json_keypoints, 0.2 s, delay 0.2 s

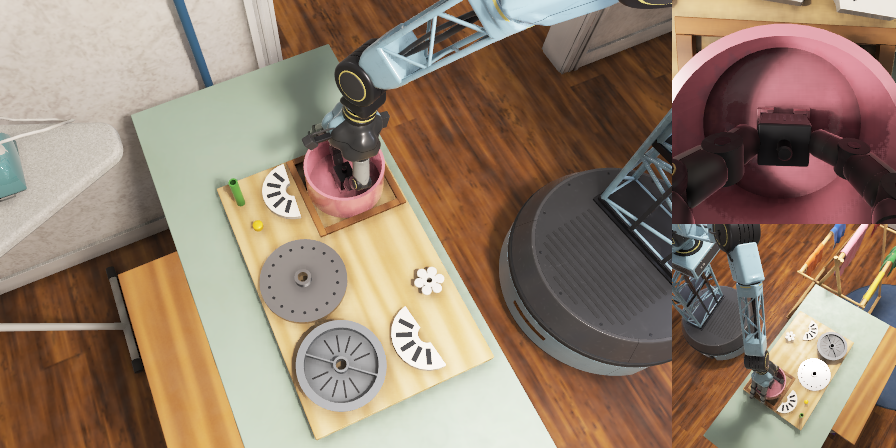R 695 -377 75, 16 -3 -99, -14 -99 1, 34, tips 0 -30 175, 30 95 177, 0 28 177, -30 105 172. Camera 990 136 1076, -20 -38 -90, -85 52 -3
{"arm": {"points": [675.4, -373.1, 193.7, 698.7, -350.7, 75.1, 691.1, -403.9, 75.7], "thumb": [0.0, -29.5, 175.3], "index": [30.3, 94.8, 176.5], "middle": [0.0, 27.5, 177.4], "ring": [-30.3, 104.7, 172.3]}}

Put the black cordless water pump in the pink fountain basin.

{"arm": {"points": [675.2, -373.8, 189.0, 697.8, -357.7, 70.6, 692.2, -396.5, 70.7], "thumb": [0.0, -13.0, 170.3], "index": [30.3, 94.7, 176.6], "middle": [0.0, 2.0, 167.9], "ring": [-30.3, 107.6, 170.0]}}
